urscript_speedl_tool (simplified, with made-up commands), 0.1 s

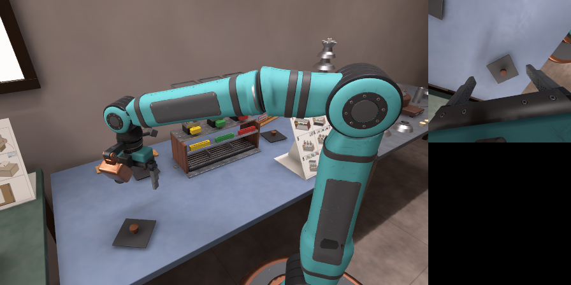R -240 495 620, 1 100 0, 94 0 -35, 110. Base. Camera 668, 0 50 86, 100 1 0

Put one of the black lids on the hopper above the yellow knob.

speedl(in_tool([-0.126, 0.003, 0.211, 0.00, 0.00, 0.00]), a=5)
rq_move(0)
set_base([0.000, 0.000, 0.00])
